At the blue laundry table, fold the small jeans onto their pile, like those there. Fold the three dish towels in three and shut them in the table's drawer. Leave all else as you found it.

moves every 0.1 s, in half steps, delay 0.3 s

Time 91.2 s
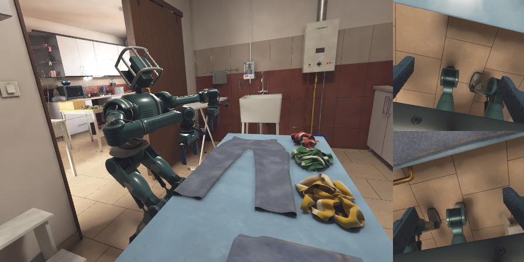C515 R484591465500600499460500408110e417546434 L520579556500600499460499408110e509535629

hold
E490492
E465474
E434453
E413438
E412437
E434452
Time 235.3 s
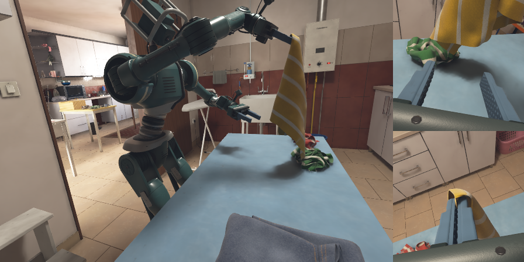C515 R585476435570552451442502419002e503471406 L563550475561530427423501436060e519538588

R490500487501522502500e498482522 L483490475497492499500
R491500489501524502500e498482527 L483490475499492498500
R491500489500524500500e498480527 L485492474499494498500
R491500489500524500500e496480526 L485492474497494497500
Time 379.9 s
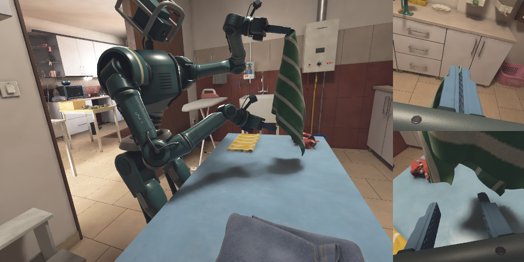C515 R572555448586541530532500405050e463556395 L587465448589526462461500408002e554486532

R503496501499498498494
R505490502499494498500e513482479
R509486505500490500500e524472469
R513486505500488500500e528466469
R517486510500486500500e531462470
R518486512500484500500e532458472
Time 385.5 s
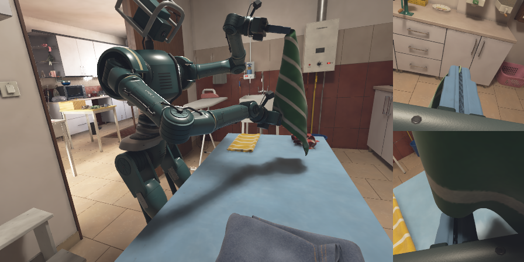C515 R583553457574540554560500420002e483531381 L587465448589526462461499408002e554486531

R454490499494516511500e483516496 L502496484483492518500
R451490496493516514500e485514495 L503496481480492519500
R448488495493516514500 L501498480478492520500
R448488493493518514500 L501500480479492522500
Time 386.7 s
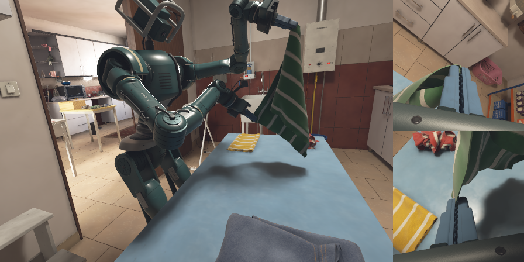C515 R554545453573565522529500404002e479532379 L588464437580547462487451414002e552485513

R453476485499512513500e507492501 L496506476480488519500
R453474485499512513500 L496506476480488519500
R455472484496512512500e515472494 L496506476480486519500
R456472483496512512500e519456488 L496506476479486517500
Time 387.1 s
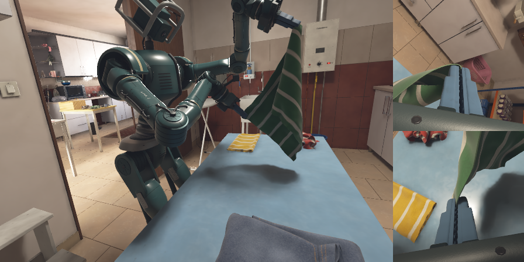C515 R544540450569571515520501402002e480531378 L587465431576553461503437422002e550485507

R456472481498512512500e515450485 L494506474479488517500
R458474481499512513500e513452484 L496508474478488520500
R459476480499512513500e511450485 L496508474478488520500
R459476480496512512500e512450487 L495510472480488519500
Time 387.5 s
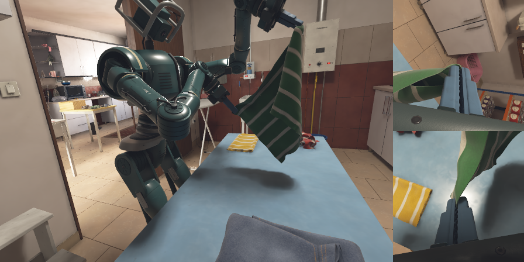C515 R534534447563577507511501401002e483522376 L586466426572557460521428434002e548486501

R461478479496512512500e508448484 L493508473480488519500
R463478478496512512500e505446487 L493508473480486519500
R465480478497512514500e503446490 L495510472482486518500
R465482478495514515500e503444490 L495516472482486520500
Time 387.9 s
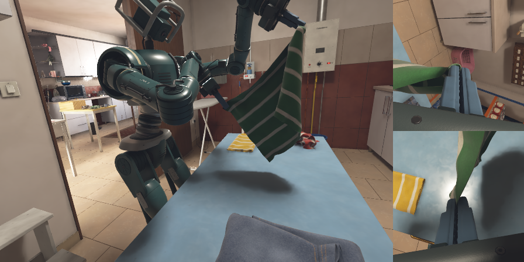C515 R525529443556583501502500400002e486511373 L585469420566561457538423448002e545487495

R466484479495514513500e501442493 L492520471483484522500
R468484479495514513500e498448490 L492522471483484522500
R467484477495514515500e493446488 L492526471485484521500
R469484476493514516500e491448489 L493530468485486521500
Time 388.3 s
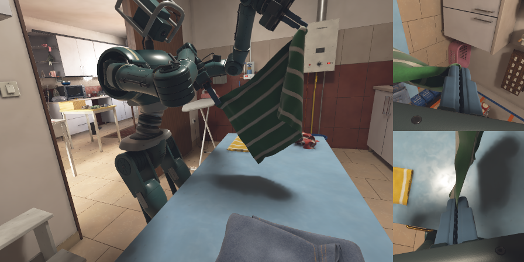C515 R517524438547588494492497400002e486499370 L584471414561565455555424464002e542488490

R469484476493514514500e488444492 L493532468482486520500
R469486478495514513500e484446492 L492534469482484520500
R471486477495514515500e481450490 L491534467483484522500
R470486475495514515500e479454491 L491534467483486522500
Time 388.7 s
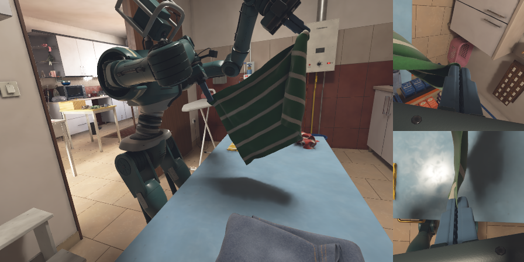C515 R509521433537592486482492402002e484487368 L582477407555570454570432480002e539490485

R472486475495514513500e477456492 L492538469485486521500
R473486476495512513500e475456493 L492538469485486521500
R473486476495510513500e472454494 L492536471485484521500
R473486476495510513500e471458492 L492538471488482522500
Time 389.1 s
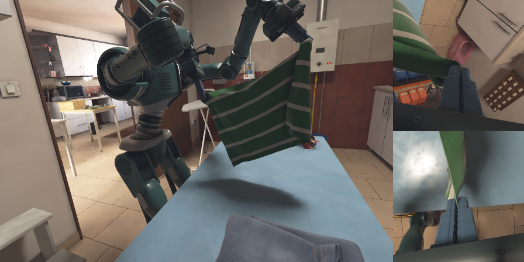C515 R503518428525594479473486405002e479477366 L581485400548572451582443497002e536493481

R475486476495508513500e469460493 L492542471490480523500
R478486477494508511500e470462495 L492544469489482522500
R478486477494508511500e470466495 L492548471489482522500
R478488477494508511500e470468495 L493548473489482522500
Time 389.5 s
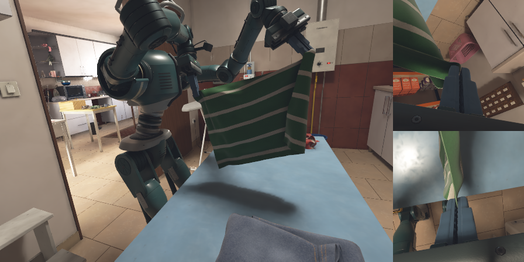C515 R497515423514595474468479408002e473468364 L579494393542575449590458513002e532495477

R478488479496508510500e472474496 L494544474489484522500
R482490482495506509500e479482496 L493540477492486516500
R488492486497504508500e482484499 L495530483495490513500
R492496490498504505500e485486500 L498520490495494509500
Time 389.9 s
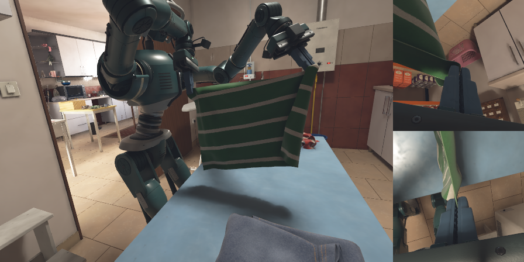C515 R492512418504595469464473411002e466461363 L577504387536578449593476528002e529497473

L500510496
L502504499498498501500
R500498500
hold
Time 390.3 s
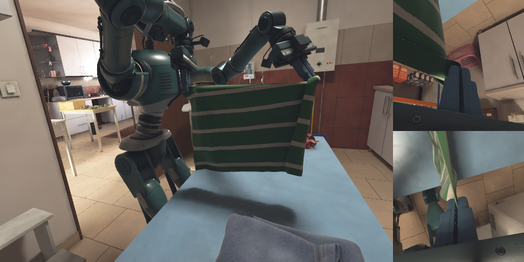C515 R489511415499595467463469412002e463459363 L576510384532579448593485534002e527498472

hold
hold
hold
hold
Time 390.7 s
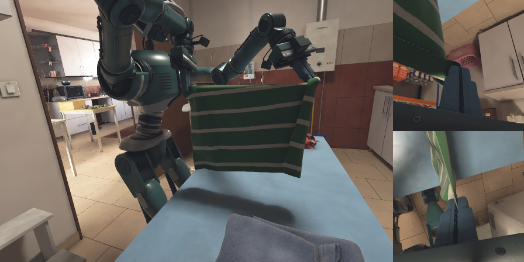C515 R489510415499594467463469412002e463458363 L576510384532579448593486535002e527498472

hold
hold
hold
hold
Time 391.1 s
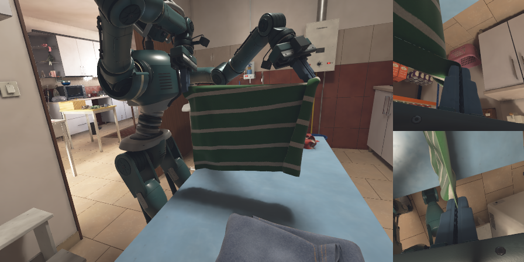C515 R489510415499594467463469412002e463459363 L576510384532579448593485535002e527498472

hold
hold
hold
hold
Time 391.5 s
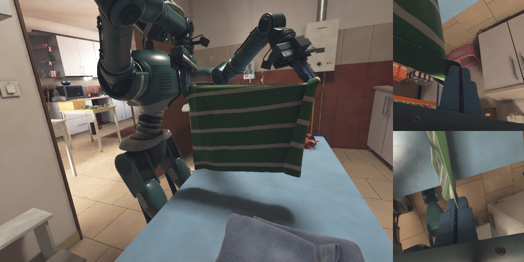C515 R489510415499594467463469412002e463459363 L576510384532579448593485535002e527498472

hold
hold
hold
hold
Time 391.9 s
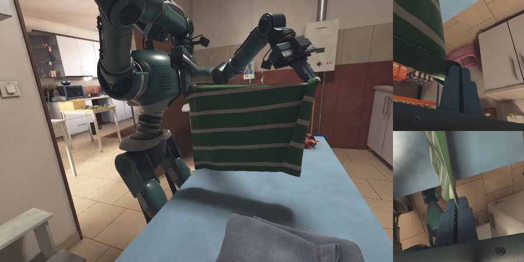C515 R489510415499594467463469412002e463459363 L576510384532579448593485535002e527498472

hold
hold
hold
hold
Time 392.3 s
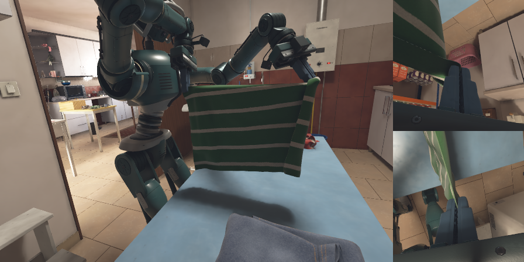C515 R489510415499594467463469412002e463459363 L576510384532579448593485535002e527498472

hold
hold
hold
hold
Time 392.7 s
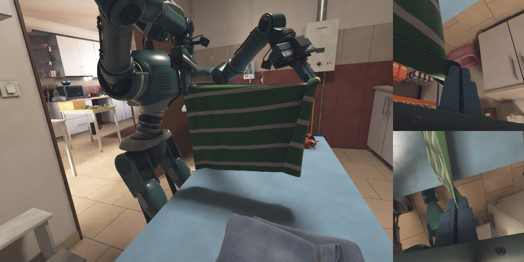C515 R489510415499594467463469412002e463459363 L576510384532579448593485535002e527498472

hold
hold
hold
hold
hold
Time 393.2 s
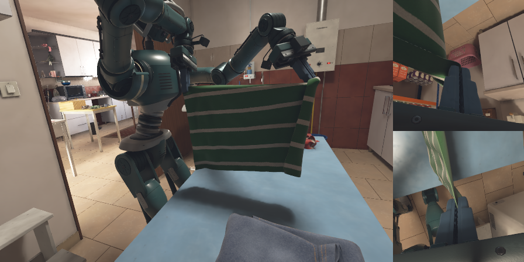C515 R489510415499594467463469412002e463459363 L576510384532579448593485535002e527498472

R499510503501500502500e501496502 L500510500501500502500
R500520504e504494505 L499520503501502502500
R502530510502502504500e510492509 L501532508503504503500
R503540514502502506500e520500511 L503540514504506505500
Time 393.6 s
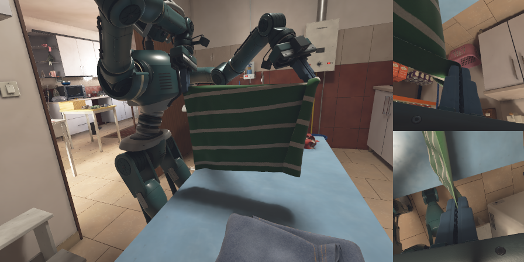C515 R489511415498595468463469412002e463458363 L576511384532579448593486535002e527498472

R505546517502502506500e531512511 L505548517504506505500
R507550523502502506500e538516515 L506552519503506503500
R509550527502502506500 L508552525503504503500
R510548530 L512548530
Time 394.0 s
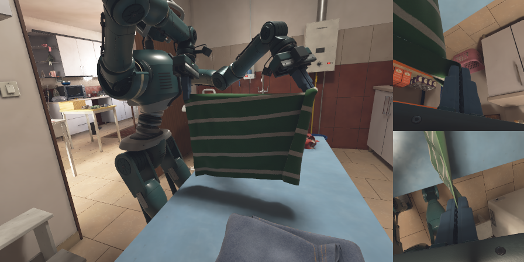C515 R490520418495595469463469412002e467459365 L577519386528581449594487531002e528504474

R513544536502500499500 L514544533
R515542537 L514544535e514544533
R516542539502502499500 L518542538
R517542543 L518540540
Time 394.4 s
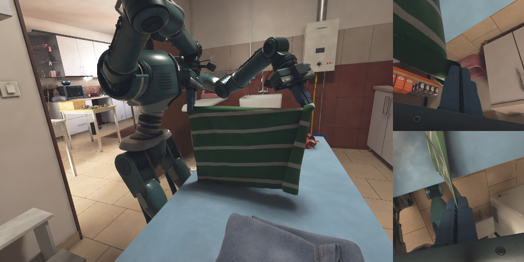C515 R492530424492595470463469412002e477462370 L579530393526582450595488529002e530514479

R517540543503500501500 L519540542
R517540543 L519542542
R517540541502500499500 L518542540
R515542541502500499500 L516542539
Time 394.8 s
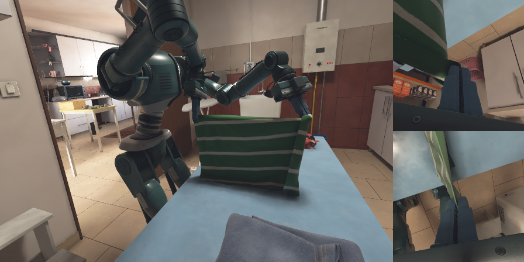C515 R496539433492595471463470412002e488467378 L583539402526582450595488529002e532523487

R514542540 L516542539498502501500
R516542539503500501500 L517542536
R516540539 L517542536
R516542539 L518542538
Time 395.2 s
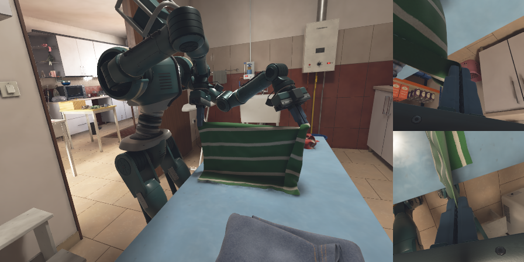C515 R500549442492596472463471412002e496473387 L587549410526582449595488529002e533532494

R514542540502502499500 L516544539
R516540539 L516542539
R516542539504500498500 L518542538e500518532
R516542539 L518542538e500516532
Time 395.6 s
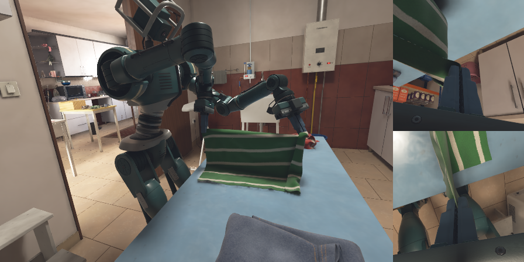C515 R504558451491596473462472412002e502480395 L590558419526582449595488528002e532538501

R516540539503500501500 L518544538e499516530
R514542540 L518542538
R514542540 L516542539
R517540541502500499500 L517542541
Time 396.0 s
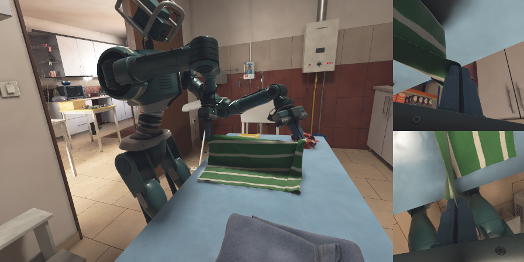C515 R507567459491596475462473411002e506486404 L594567427526582449595487528002e532542508

R517540541 L518542538
R515542541503500501500 L518542540501498502500
R515542541 L517542541
R516540539502500499500 L518540538
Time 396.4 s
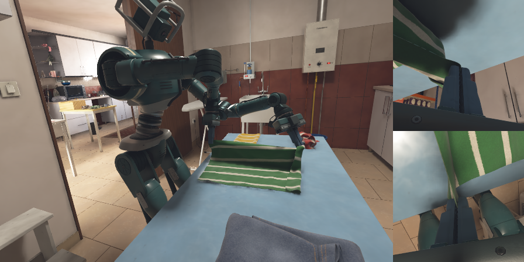C515 R511576468491596475462474411002e508494413 L598576436526582449595487528002e531545514

R514534535504500498500 L516536534
R511530532e496540521 L514532529
R508524525e495540513 L510524524
R506516515e495530509 L506516515
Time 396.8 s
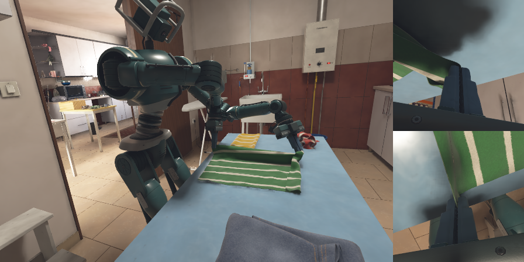C515 R515585476491597477462475411002e509501422 L601585445526583450595488529002e530547518

R503506507 L505506507
hold
hold
R498500501 L500500500
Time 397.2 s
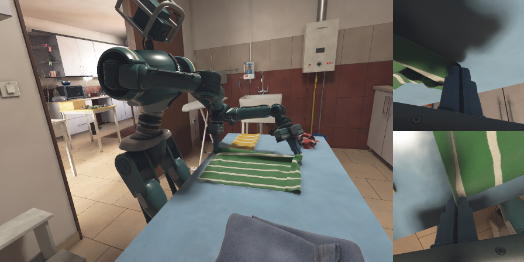C515 R516588480491597477462476411002e508507424 L603589448526583450595488529002e530548520

hold
Le507494512
Le514490518
L503500501e515488520
R501500502 L503500501498498501500
L503502503497496503500
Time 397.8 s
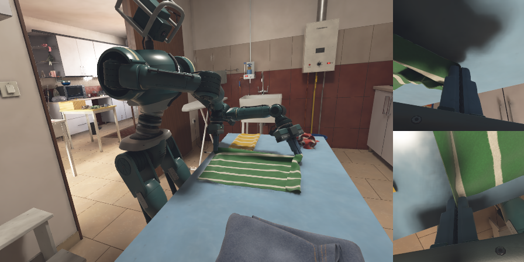C515 R516589480491597477462476411002e508507424 L603589448526583450595488529002e531547522

R500502504 L502502504496492506500
R502504506e497514503 L504502505497488510500
R503504507499502503500e495520504 L505504507498486512500
R503504507e496522510 L505504507496484512500
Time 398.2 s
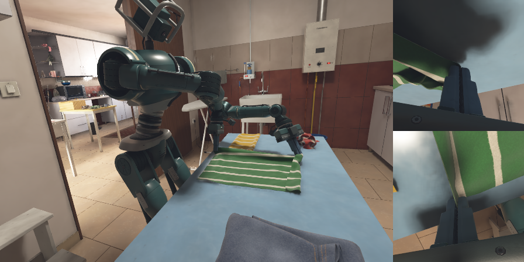C515 R516589480491597477462476411002e508507425 L603589449525582449595490531002e532546524

R502506510498500501500e496516510 L506504509495482513500
R502504510e497512514 L507504508495482515500
R503504512498500501500e497508514 L507504508495482515500
R502506510e499502513 L507502508496482512500
